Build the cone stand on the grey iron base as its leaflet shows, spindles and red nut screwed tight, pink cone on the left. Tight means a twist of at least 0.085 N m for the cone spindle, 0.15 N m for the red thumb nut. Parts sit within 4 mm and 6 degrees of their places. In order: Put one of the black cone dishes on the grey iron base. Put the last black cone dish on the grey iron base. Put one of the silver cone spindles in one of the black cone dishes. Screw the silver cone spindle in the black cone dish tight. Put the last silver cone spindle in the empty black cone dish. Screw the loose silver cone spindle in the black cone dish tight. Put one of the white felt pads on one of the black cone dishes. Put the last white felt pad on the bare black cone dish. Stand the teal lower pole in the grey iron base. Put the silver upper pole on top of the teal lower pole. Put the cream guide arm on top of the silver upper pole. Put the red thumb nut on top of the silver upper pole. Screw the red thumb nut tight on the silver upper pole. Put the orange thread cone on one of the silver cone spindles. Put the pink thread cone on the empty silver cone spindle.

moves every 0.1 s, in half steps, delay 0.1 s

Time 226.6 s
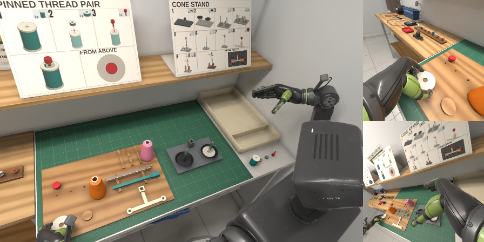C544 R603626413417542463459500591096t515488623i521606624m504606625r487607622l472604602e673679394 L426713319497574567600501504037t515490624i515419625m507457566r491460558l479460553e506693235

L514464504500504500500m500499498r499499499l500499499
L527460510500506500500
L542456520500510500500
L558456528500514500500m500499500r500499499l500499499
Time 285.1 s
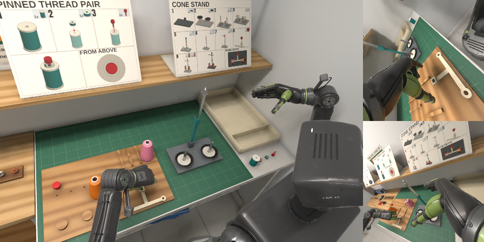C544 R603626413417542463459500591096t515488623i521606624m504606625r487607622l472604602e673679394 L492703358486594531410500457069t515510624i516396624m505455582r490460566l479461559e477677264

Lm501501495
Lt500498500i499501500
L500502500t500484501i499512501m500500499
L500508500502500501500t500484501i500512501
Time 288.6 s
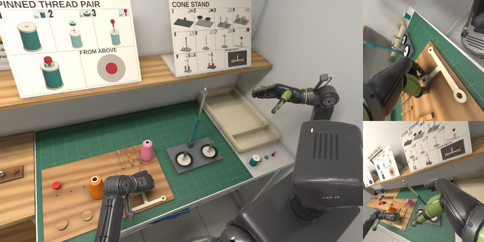C544 R603626413417542463459500591096t515488623i521606624m504606625r487607622l472604602e673679394 L492715359484594531410499457017t515477624i515432625m506457574r490460566l478461559e480682264

Lt500496500i500505500
Lt500496500i500505500
Lt500496500i500505500
Lt500496500i500505500
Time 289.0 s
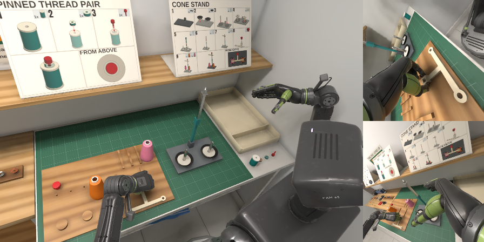C544 R603626413417542463459500591096t515488623i521606624m504606625r487607622l472604602e673679394 L492715359484594531410499457011t515473624i515437626m506457574r490460566l478461559e480682264

Li501505498
L499500497t501489497i502511496m500500497r500500498l501500498
Lt502482494i503518493r500500497
Lt502480493i503518493m500500497l501500497
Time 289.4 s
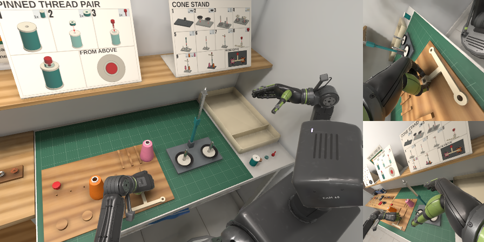C544 R603626413417542463459500591096t515488623i521606624m504606625r487607622l472604602e673679394 L491715359484594531410499457009t515472624i516439625m506456573r490460565l479461558e480682264

Lt502480494i503519493m500500497r500500497
Lm500500497r500500497l500500498
Lm500500497r500500497l500500498
Lm500500497r500500497l500499498
hold
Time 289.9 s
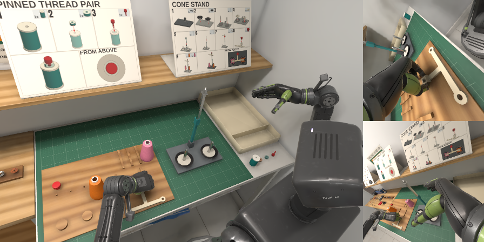C544 R603626413417542463459500591096t515488623i521606624m504606625r487607622l472604602e673679394 L491715359484594531410499457008t515471624i516440625m506456569r490460560l479461555e480682264

L500492500m500500497r500499497l500499498
L500482500
L501470498m500500497l500499498
L501460498m500500497r499499499
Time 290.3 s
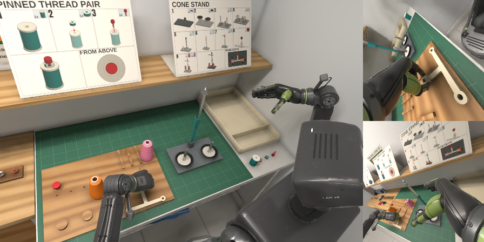C544 R603626413417542463459500591096t515488623i521606624m504606625r487607622l472604602e673679394 L491713359484594531410499457008t515471624i516440625m507456565r490459557l479459553e479681264

L504450505500502500500
L511438516498504499500
L518428528498504499500m500499499r500499499l500500499
L523422538498506499500
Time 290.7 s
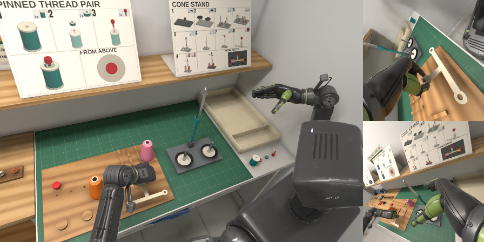C544 R603626413417542463459500591096t515488623i521606624m504606625r487607622l472604602e673679394 L493701361485594531409499458008t515471624i516440625m507456563r490458557l478459552e477678268

L530418546498508499500
L533418548497510501500
L533420548497510501500
L535420549498508499500
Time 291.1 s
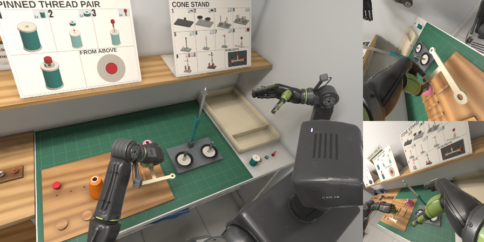C544 R603626413417542463459500591096t515488623i521606624m504606625r487607622l472604602e673679394 L500683372488595530407499464008t515471624i516440625m507455562r490458556l478459551e475674286

L538420548498506499500
L539422547498506499500
L540422545
L540422545500502500500
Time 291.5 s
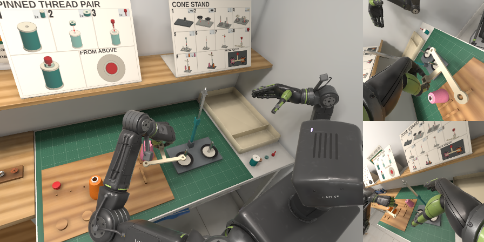C544 R603626413417542463459500591096t515488623i521606624m504606625r487607622l472604602e673679394 L508666383490595529405499469008t515471624i516440625m507455562r490458556l478459551e476665305

L540422545
L542422546498500499500
L542422546498496499500
L545424545500494500500
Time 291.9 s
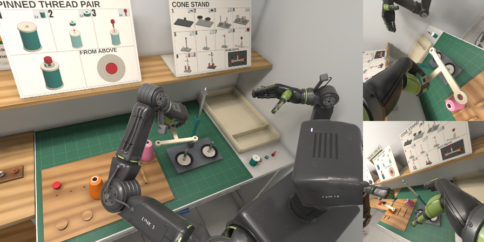C544 R603626413417542463459500591096t515488623i521606624m504606625r487607622l472604602e673679394 L518649394491596528405500469008t515471624i516440625m507455562r490458556l478459551e482653322

L546426544500494500500e534424551
L546426544500492500500e533410538
L546426546500490500500e534402529
L546428546500490500500e548410533
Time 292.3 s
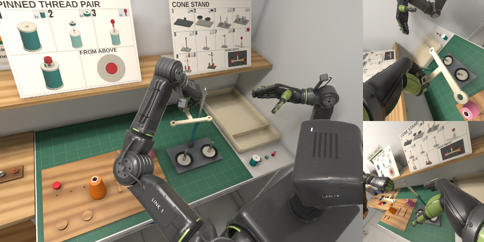C544 R603626414417542463459500591096t515488623i521606624m504606625r487607622l472604602e673679394 L528633405489596526407499464008t515471624i516440625m507455562r490458556l478459551e489636333

L548430548500490500500e563424538
L553434551499490497500e577430540
L550446549501492498500e577436533
L541464540500496500500e567446517
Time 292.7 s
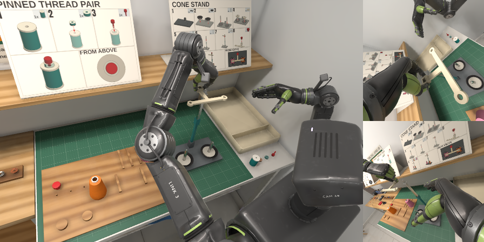C544 R603626414417542463459500591096t515488623i521606624m504606625r487607622l472604602e673679394 L539618416488597523410499457008t515471624i516440625m507455562r490458556l478459551e503617341

L528484527502498501500e546464510
L516506515503498499500e517490506
L507512507
hold
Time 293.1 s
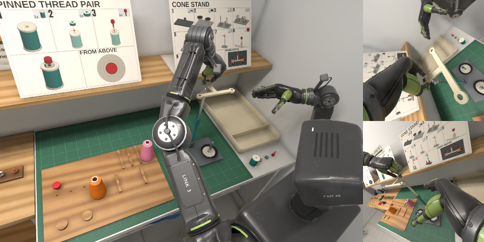C544 R603626413417542463459500591096t515488623i521606624m504606625r487607622l472604602e673679394 L545617422488597523410499456008t515471624i516440625m507455562r490458556l478459551e513609343

L499500497
hold
L500498496
Lt503480493r500499500
